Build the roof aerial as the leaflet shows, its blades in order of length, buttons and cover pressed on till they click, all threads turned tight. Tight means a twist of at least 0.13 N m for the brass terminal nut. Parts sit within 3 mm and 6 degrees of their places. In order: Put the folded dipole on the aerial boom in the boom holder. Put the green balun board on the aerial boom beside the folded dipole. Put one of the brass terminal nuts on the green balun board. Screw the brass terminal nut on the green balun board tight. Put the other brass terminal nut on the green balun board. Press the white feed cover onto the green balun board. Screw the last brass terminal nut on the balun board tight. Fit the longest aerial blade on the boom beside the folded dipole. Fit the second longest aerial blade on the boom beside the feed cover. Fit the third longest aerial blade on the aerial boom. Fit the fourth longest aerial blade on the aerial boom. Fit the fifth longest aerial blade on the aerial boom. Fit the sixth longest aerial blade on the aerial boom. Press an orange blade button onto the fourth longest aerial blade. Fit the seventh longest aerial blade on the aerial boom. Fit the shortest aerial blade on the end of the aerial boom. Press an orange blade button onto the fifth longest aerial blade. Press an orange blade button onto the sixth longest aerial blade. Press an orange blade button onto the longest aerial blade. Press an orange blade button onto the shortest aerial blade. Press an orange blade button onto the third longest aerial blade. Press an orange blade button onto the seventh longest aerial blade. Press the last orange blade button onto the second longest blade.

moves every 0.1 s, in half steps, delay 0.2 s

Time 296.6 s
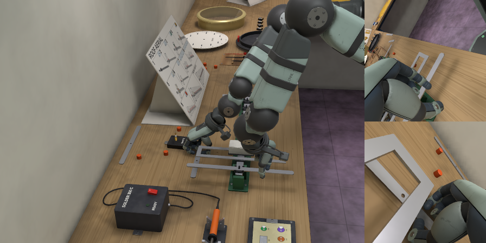C531 R502715552499600500402500518009t514524590i515553591m506537562r492534555e567613570 L542683488499600500453499412014t512479604i513442605m505464562r491466555e556574465

Rt500499500i500501500
Rt500501499i500499499m500500499r500500499
Rt500503499i500497499m500500497r500500497
hold
Rm500500497
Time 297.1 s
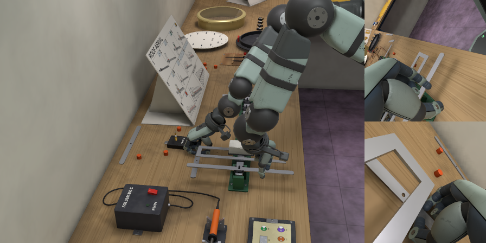C531 R502715552500600499402500518006t514525590i515551590m506537562r492534555e567613570 L542683488499600500453499412014t512479604i513442605m505464562r491466555e556574465

Rt501503499m500500497r500500498
hold
hold
R506502507i501496499m500500498r500501498
R508500512
R512500524
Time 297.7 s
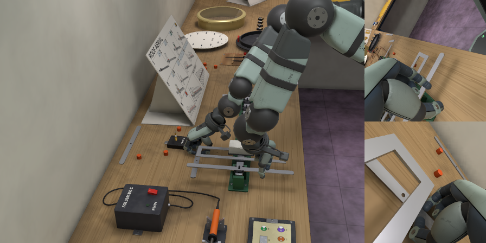C531 R502715552500600499402500518006t514526590i515550591m506537557r492534551e567613570 L542683488499600500453499412014t512479604i513442605m505464562r491466555e556574465

R514500536
R516500547
R517500554
R520500559
R521500562
